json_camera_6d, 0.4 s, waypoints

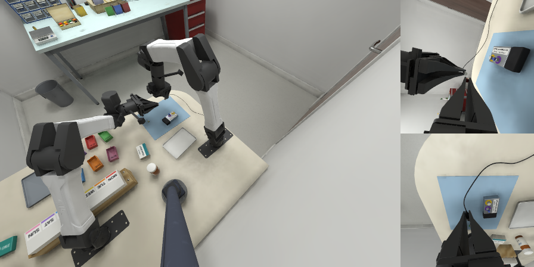R -182 -202 728, -14 60 79, 79 55 -27, 8. L -230 -150 695, 76 -44 48, -12 62 77, 7. Camera 627, 0 -49 -87
{"right": {"position": [-0.182, -0.202, 0.728], "rotation": [0.596, -0.584, 0.551, 0.790, 0.550, -0.271], "gripper": 0.008}, "left": {"position": [-0.230, -0.150, 0.695], "rotation": [0.637, 0.646, -0.420, -0.122, 0.623, 0.773], "gripper": 0.007}}

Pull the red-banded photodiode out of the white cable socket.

{"right": {"position": [-0.178, -0.208, 0.730], "rotation": [0.616, -0.606, 0.503, 0.779, 0.562, -0.277], "gripper": 0.000}, "left": {"position": [-0.229, -0.148, 0.693], "rotation": [0.637, 0.646, -0.420, -0.122, 0.623, 0.773], "gripper": 0.000}}
